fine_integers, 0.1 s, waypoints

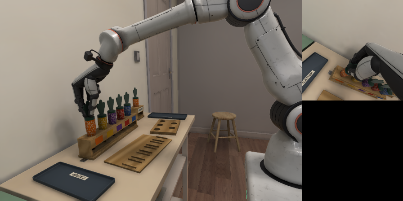R 750 138 939, 0 2 -100, 100 0 0, 0, tips 21 54 176, 33 73 178, 9 74 177, -14 61 79, -31 59 72. Base. Camera 227 621 1103, 44 -88 -19, -90 -44 -4
75015,13760,93947,-22090,-22150,-307,0,2112,5435,17572,3280,7251,17768,940,7402,17659,-1412,6122,7910,-3093,5922,7228,0,0,0

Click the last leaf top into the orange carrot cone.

75044,13747,93863,-22070,-22140,-252,51,2307,7086,16974,3067,6356,17397,855,6695,17284,-1433,6162,7844,-3031,5916,7246,-20,2,0
